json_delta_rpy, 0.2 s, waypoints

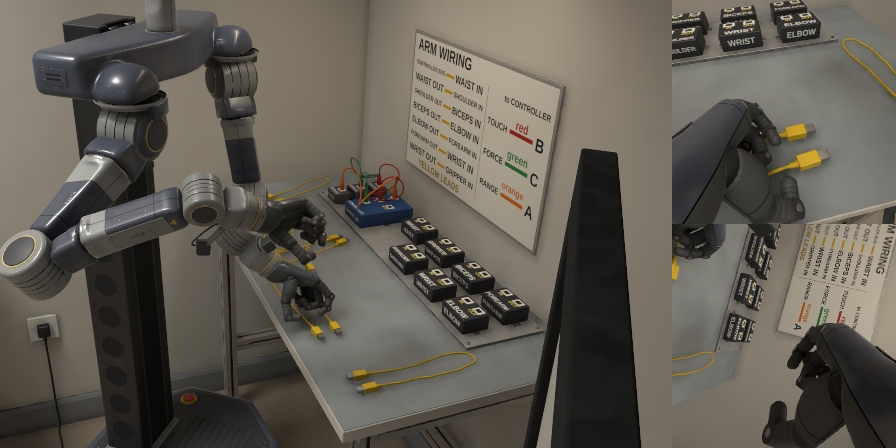R 460 -238 1053, 85 0 -53, 0 100 0, 23, tips 16 20 106, 16 74 107, 7 43 74, -10 40 66, -22 39 60. L 400 -113 819, 39 -38 -84, -70 -71 0, 22, tips 16 -21 106, 17 -72 107, 6 -43 75, -10 -40 66, -22 -40 59. Base. Camera 797 -1288 1637, -26 86 -43, 95 30 3

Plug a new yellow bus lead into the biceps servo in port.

{"right": {"position": {"x": 0.0, "y": 0.1, "z": 0.0}, "grip": 0.25, "thumb": {"thumb_x": -0.1, "thumb_y": 0.0, "thumb_z": -0.1}, "index": {"index_x": -0.2, "index_y": -0.1, "index_z": 0.0}, "middle": {"middle_x": 0.0, "middle_y": 0.1, "middle_z": -0.6}, "ring": {"ring_x": -0.1, "ring_y": 0.0, "ring_z": 0.0}, "little": {"little_x": 0.2, "little_y": 0.0, "little_z": 0.1}}, "left": {"position": {"x": 2.9, "y": -1.9, "z": -13.6}, "rotation": {"roll": -0.1, "pitch": -0.1, "yaw": 0.0}, "grip": 0.18, "thumb": {"thumb_x": 1.0, "thumb_y": -2.9, "thumb_z": 0.0}, "index": {"index_x": 0.6, "index_y": 4.4, "index_z": 0.0}, "middle": {"middle_x": 0.0, "middle_y": 0.0, "middle_z": 0.1}, "ring": {"ring_x": -0.3, "ring_y": -0.1, "ring_z": 0.3}, "little": {"little_x": 0.2, "little_y": 0.0, "little_z": 0.1}}}
